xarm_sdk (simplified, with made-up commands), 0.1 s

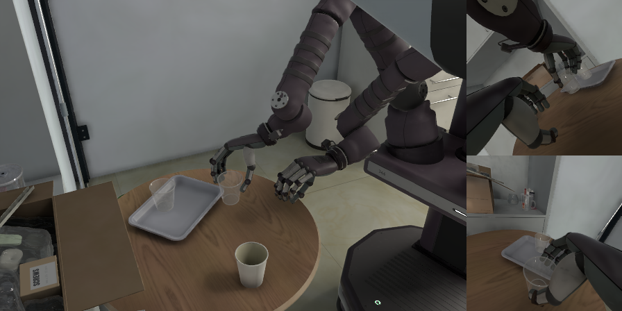R 617 -336 799, 48 10 -87, 49 -85 17, 56, tips 14 4 140, 21 77 141, 4 74 141, -13 71 136, -27 73 121. L 514 -222 769, 62 -13 -77, -75 17 -64, 41, tips 15 -14 140, 21 -70 141, 4 -70 141, -13 -72 135, -27 -74 121. Camera 1219 451 1528, -52 -66 -55, -78 63 -2
right.set_servo_cartesian([616.7, -335.7, 798.6, 168.9, -27.3, 35.2])
right.set_gripper_position(418)
right.move_thumb(14.3, 4.2, 140.1)
right.move_index(21.2, 76.8, 140.7)
right.move_middle(4.3, 74.0, 140.6)
right.move_ring(-12.8, 70.7, 136.1)
right.move_little(-27.0, 73.2, 121.0)
left.set_servo_cartesian([513.5, -221.6, 768.6, -140.4, 0.4, -102.3])
left.set_gripper_position(308)
left.move_thumb(14.9, -13.7, 139.6)
left.move_index(21.3, -69.9, 140.8)
left.move_middle(4.3, -70.3, 140.5)
left.move_ring(-12.8, -71.7, 135.4)
left.move_little(-27.3, -73.8, 120.8)

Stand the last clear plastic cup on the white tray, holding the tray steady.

right.set_servo_cartesian([637.7, -400.8, 803.4, 168.7, -27.7, 27.8])
right.set_gripper_position(392)
right.move_thumb(13.6, 6.1, 139.9)
right.move_index(21.2, 75.8, 140.5)
right.move_middle(4.3, 71.5, 140.0)
right.move_ring(-12.8, 71.1, 136.2)
right.move_little(-27.0, 73.0, 121.0)
left.set_servo_cartesian([534.8, -288.3, 765.5, -140.4, -0.1, -105.8])
left.set_gripper_position(305)
left.move_thumb(14.9, -14.1, 139.6)
left.move_index(21.3, -69.4, 140.8)
left.move_middle(4.3, -70.2, 140.6)
left.move_ring(-12.8, -71.7, 135.5)
left.move_little(-27.3, -73.4, 120.8)
